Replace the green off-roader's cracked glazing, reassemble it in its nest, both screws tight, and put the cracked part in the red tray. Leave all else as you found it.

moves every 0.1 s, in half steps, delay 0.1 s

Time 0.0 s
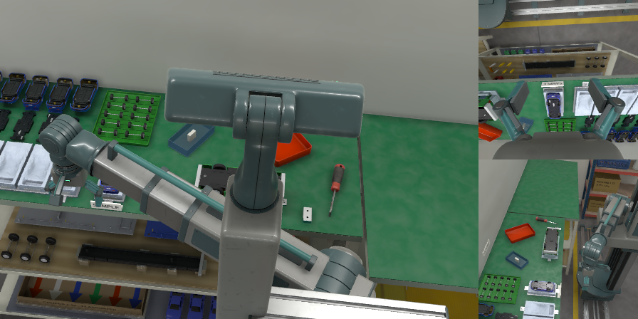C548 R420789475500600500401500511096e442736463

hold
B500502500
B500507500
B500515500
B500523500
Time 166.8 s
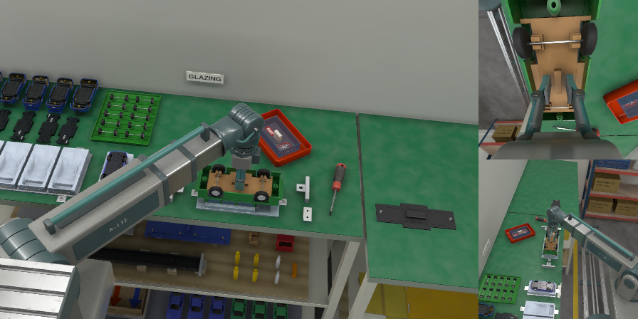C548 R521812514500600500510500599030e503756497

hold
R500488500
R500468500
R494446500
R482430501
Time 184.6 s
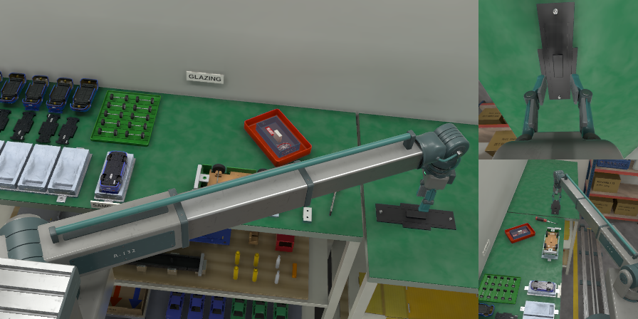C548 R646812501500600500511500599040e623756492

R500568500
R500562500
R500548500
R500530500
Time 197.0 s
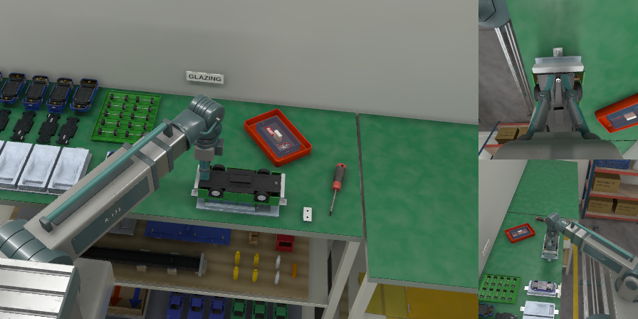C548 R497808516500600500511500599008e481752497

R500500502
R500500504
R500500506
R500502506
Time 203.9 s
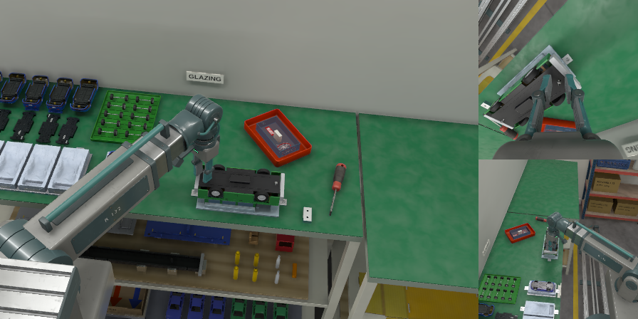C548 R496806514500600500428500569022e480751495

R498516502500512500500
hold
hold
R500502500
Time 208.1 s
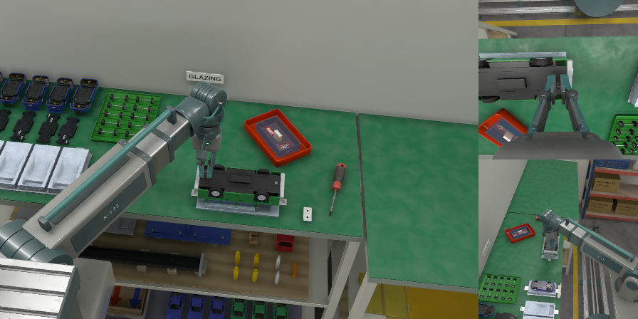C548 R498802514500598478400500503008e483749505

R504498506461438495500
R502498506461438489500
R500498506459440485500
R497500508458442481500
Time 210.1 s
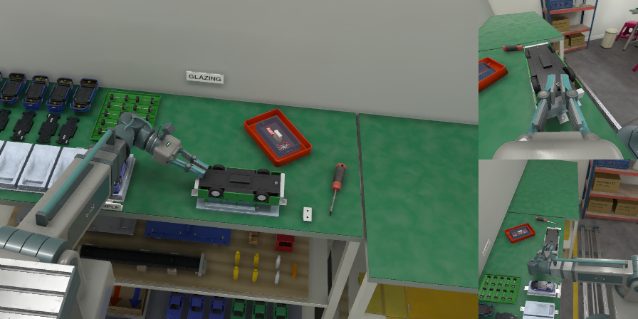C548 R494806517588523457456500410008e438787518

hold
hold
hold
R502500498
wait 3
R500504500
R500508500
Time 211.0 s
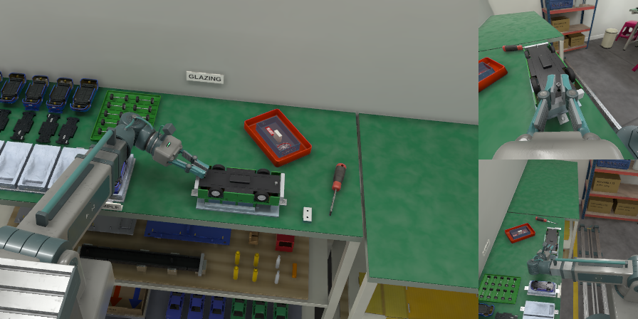C548 R495806517587523457456500410008e439787518

R500510500
R500510500
R500508500
R500508500
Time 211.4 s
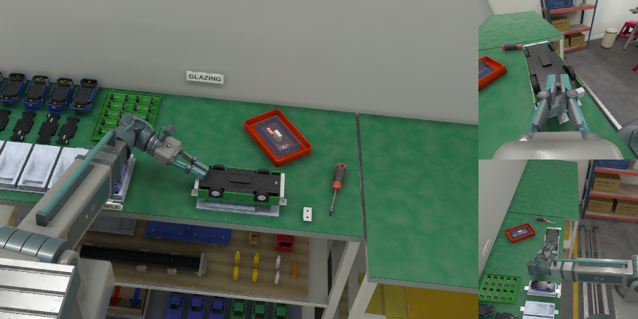C548 R495807517587523457456500410008e439788518

hold
hold
hold
hold
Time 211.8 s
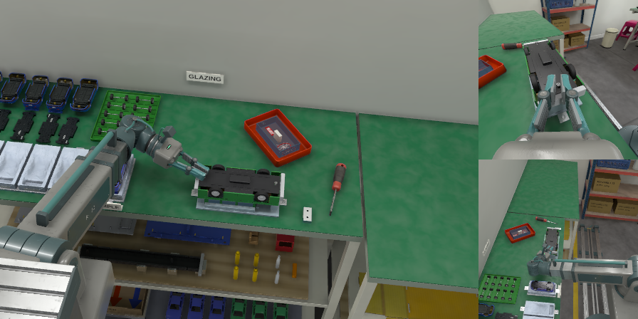C548 R495808517588523457456500410008e439789518

R500498500500500498514
hold
hold
R500500500
hold
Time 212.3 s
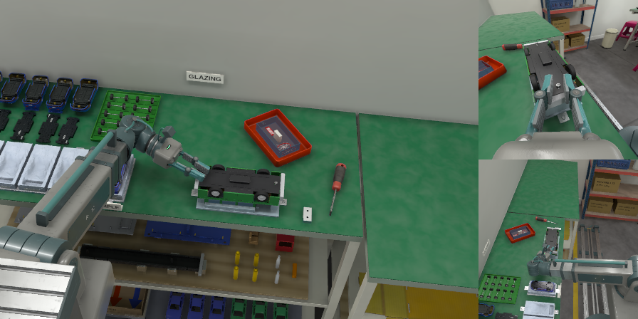C548 R495808517588522457456500410022e439789518

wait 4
R500496500
R500492500
R500486500
R500480500
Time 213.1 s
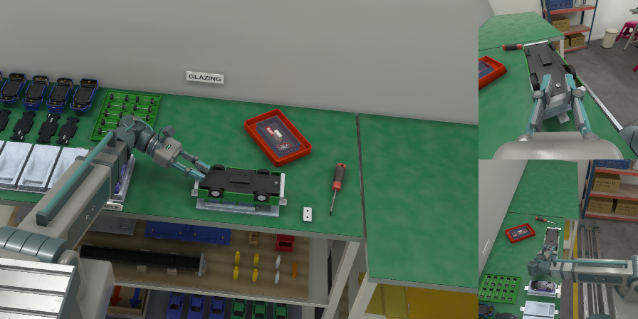C548 R495808517588522457456500410022e439789518

R500478500
R500480500
R500486500
hold
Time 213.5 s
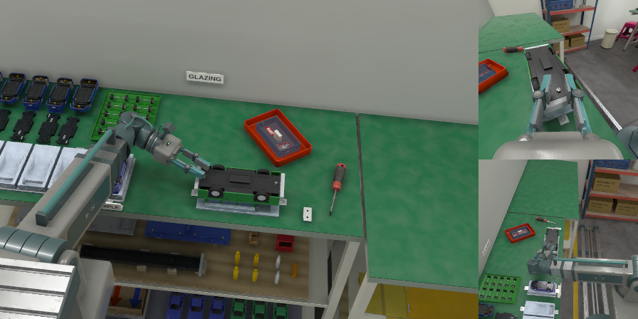C548 R495804517588522457456500410022e439786518

hold
hold
hold
R506482501503504508500
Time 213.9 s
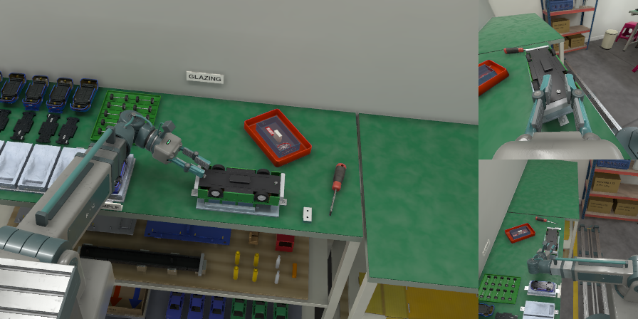C548 R495803517588522457456500410022e439785518

R516464503507506517500
R541454507512512525500
R567460511517514531500
R592474515521518536500
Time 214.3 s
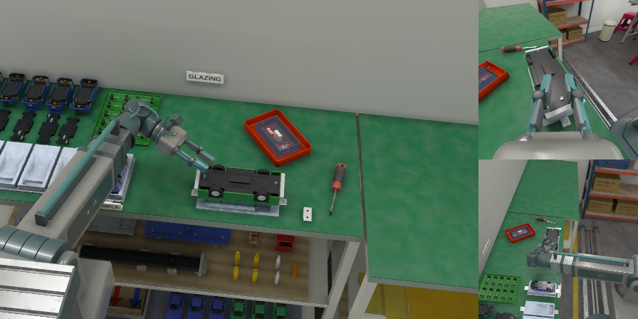C548 R499798518583533455452500412022e442777519

R606488517525522540500
R614496519530526544500
R616502520534530543500
R616502520538534543500
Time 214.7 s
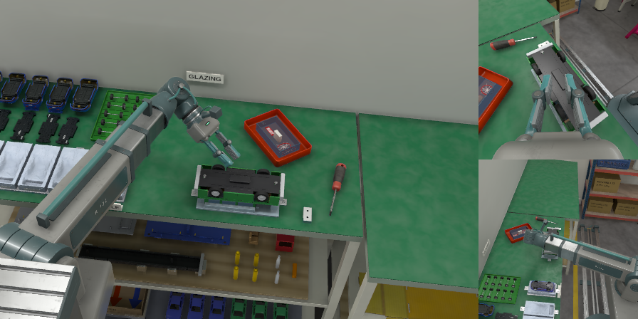C548 R516796521565558452441500419022e464764525

R616502520540536543500
R616502522539538539500
R618502522539542535500
R618502522536544527500
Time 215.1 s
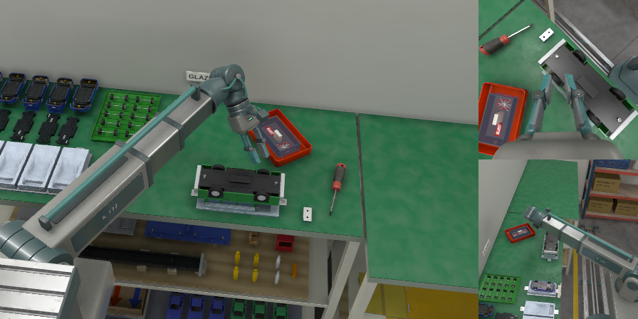C548 R536796524538582457425500434022e495752529

R618502520532546521500
R618502520523548514500
R618500520517548509500
R620500520510548503500
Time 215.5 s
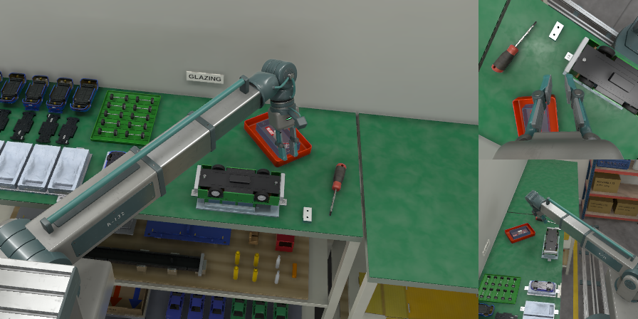C548 R556797528516592465410500457022e526747530

R620500520506548501500
R620504520500548500500
R616508520496548498500
R610520517494546499500
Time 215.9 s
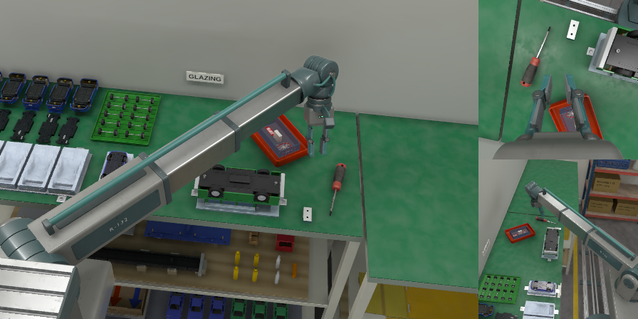C548 R577797531505593464401500484022e551746535

R600536516496544498500
R579560512496542500500
R555578509498538500500
R529578506498534500500
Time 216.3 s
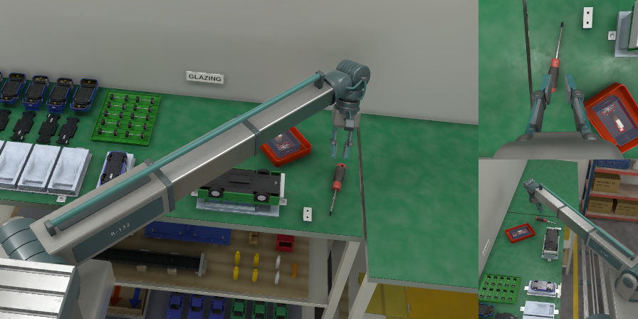C548 R592804534496592462401500510022e573751540

R510568501500530500500
R502544500500520500500
hold
hold
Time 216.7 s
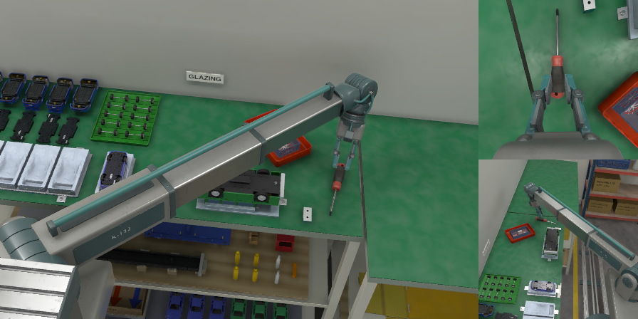C548 R595814534489592462403500526022e581761541

hold
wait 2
R502516502490502503524
R504534504480504506500
R506552505478504506500
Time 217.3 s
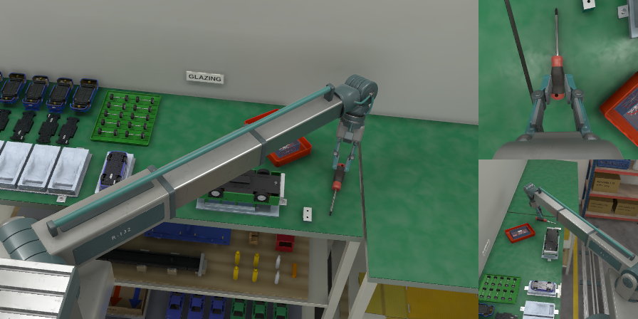C548 R595816534488591460404500527022e581763541

R506556503484504503500
R502550502
R500540500
R500526500
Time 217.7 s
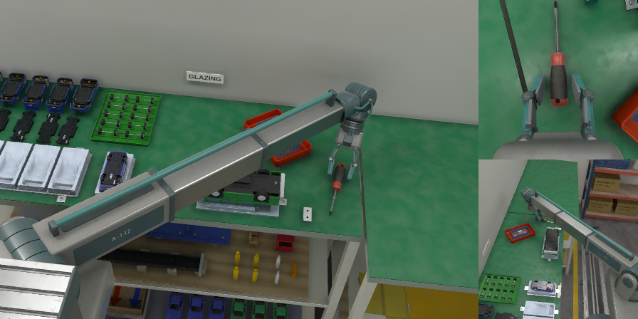C548 R596825535486587453404500529046e584773547

hold
hold
hold
R500500500500500500477
hold
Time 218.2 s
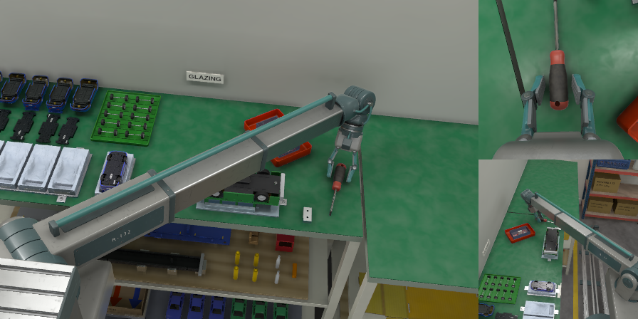C548 R596827535486587452404500529046e584776547

hold
hold
hold
hold
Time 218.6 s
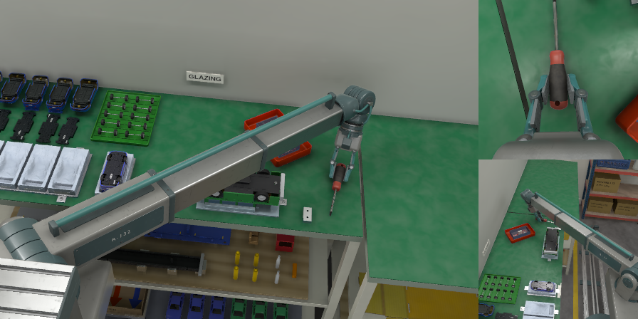C548 R596827535485587453404500529030e584776547

R502498500502500500500
R502476498516500495504
R500448496535500489500
R495418488555500483500
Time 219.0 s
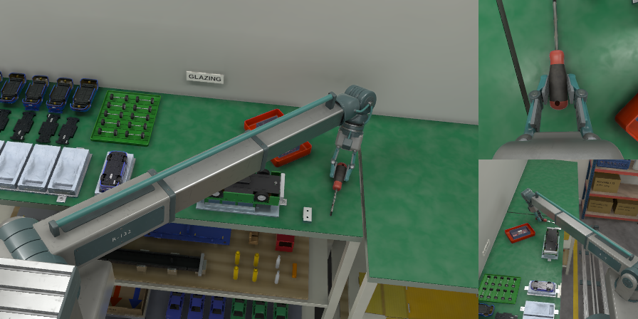C548 R596825535487589457404500529030e584775546

R492404479569500480500
R489398465578500475500
R486396453586500473500
R481402435592500472500
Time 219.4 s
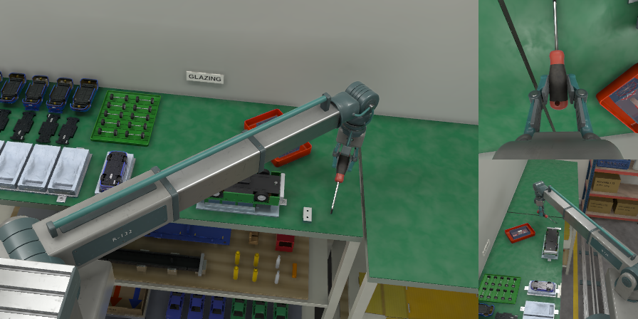C548 R595810531498600495404500529030e576756524

R476412424594500472500
R473430412594500470500
R470446406592502470500
R470466404588502473500
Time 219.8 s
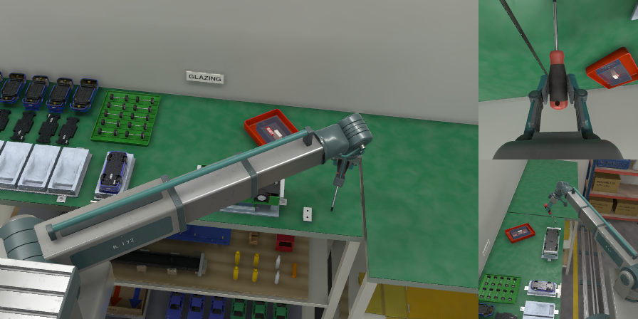C548 R591796518514587547404500529030e562747486

R472482406582500475500
R477498416572500478500
R480508429559502481500
R486514453539502489500
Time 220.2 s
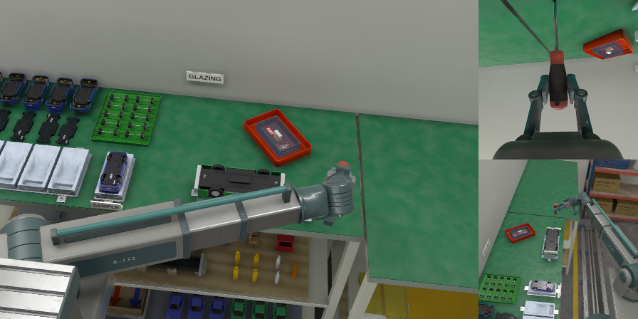C548 R586793503524554581404500529030e549760453

R494516476
R498512494
hold
hold
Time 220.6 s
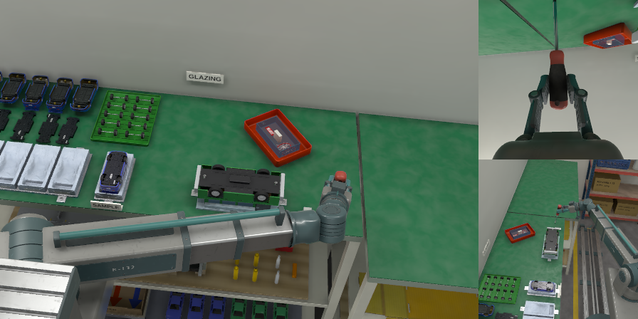C548 R585794498527542587404500530030e545769444

hold
R502508504484500505500
R502508506469498509500
R503508508453498514500
R503508508443500517500
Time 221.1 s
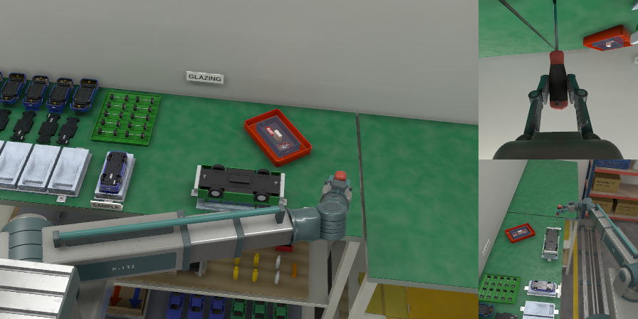C548 R585794499526547584404500529030e546767445

R505506508435502519500
R505508508430502522500
R505508508426502522500
R505508508426500522500
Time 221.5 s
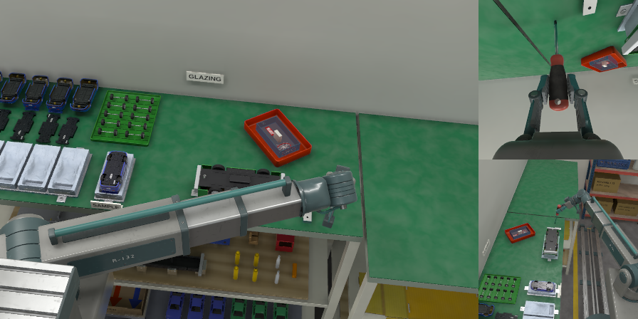C548 R585794500519574564404500529030e550753456

R505508508428500522500
R505506508431502520500
R504508506439502517500
R504508504449502514500
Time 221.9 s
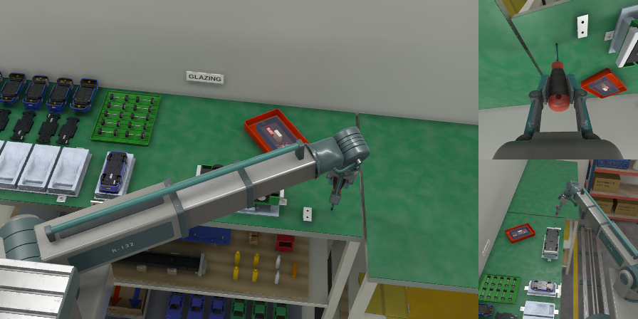C548 R585794501508595530404500528029e558743475

R502508502465502511500
R502508502
R502508502490502503504
hold
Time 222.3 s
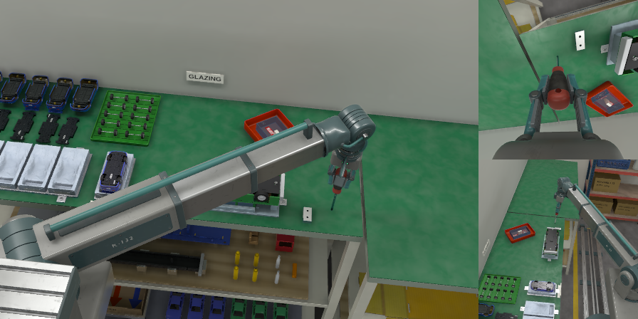C548 R586794501502600508404500529029e562741486

hold
R500506500
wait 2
R500490500498500500500
R502470500498496500500
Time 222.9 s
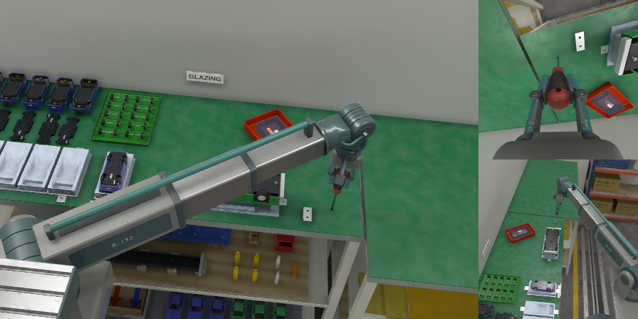C548 R586794501502600507404500529028e562741487

R502436502494478500500
R502408506492458499500
R503394510490440499500
R505394512490436501500
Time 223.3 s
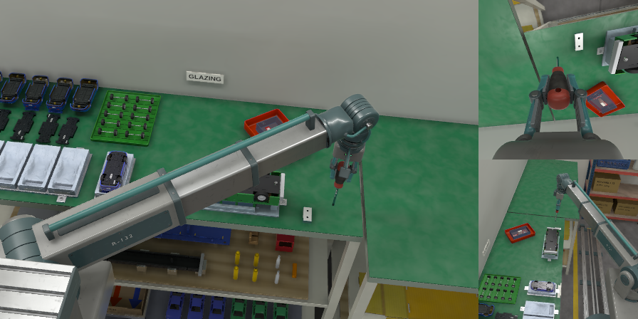C548 R586786502501600505402500519028e563733488

R505412510492448503500
R505436508494464502500
R502462504
hold
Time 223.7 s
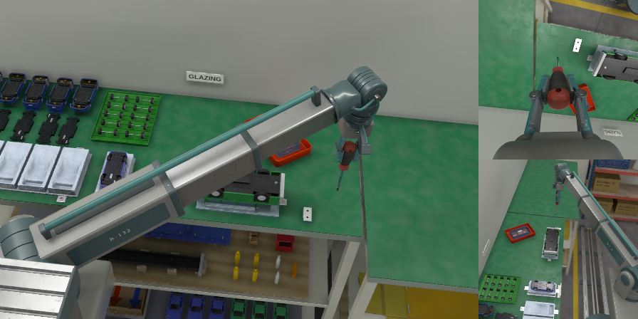C548 R587770503500600500401500487028e565719492

R500494500500498500500
hold
hold
R488484501500486500500
R474468504500470500500
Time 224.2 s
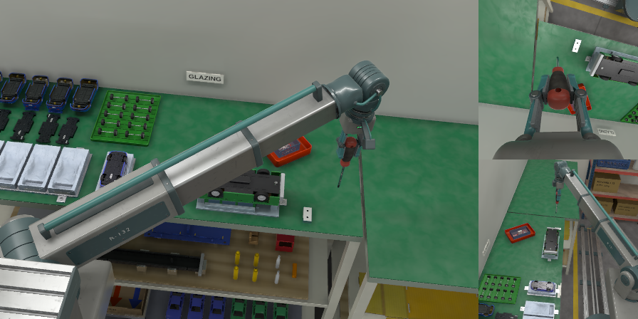C548 R587768504500600500401500484028e565717493

R451462510500444500500
R431472514500420500500
R419486515500400500500
R415496515500386500500
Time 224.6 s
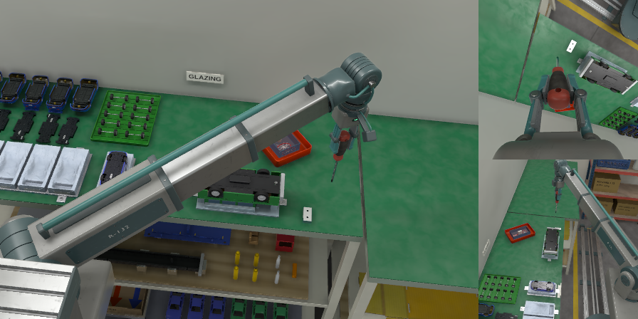C548 R580763505500600500409500458028e559713494

R417500515500380500500
R417504515500378500500
R419504515500380500500
R419508515500384502500
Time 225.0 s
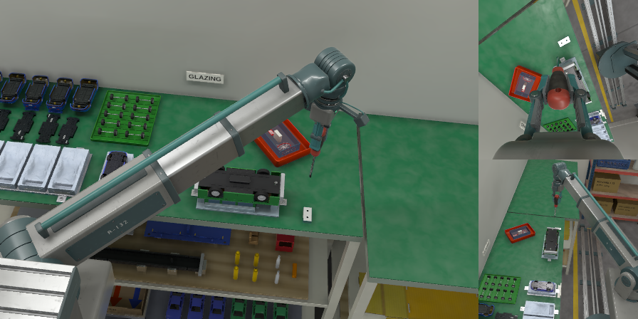C548 R566763508500600500456500410028e545713495

R421514515500392502500
R425522514500404502500
R439532511502424500500
R456538508502446500500
